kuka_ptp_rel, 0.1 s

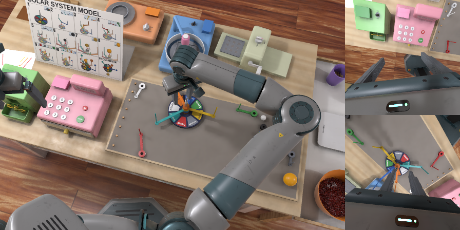R joints 104 53 -99 115 -82 88 -140, 544 -278 190, 1 1 -100, -37 93 0, 44. L joints 107 50 -82 119 -70 102 -108, 492 247 305, 0 0 -100, 0 -100 0, 128. Torso joints 635. Base. Camera 83 -232 1177, 37 -1 -93, -4 -100 -1

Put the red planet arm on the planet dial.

R: PTP_REL {A1 -0.19, A2 -1.44, A3 -0.01, A4 3.24, A5 -0.14, A6 -1.07, A7 6.48}
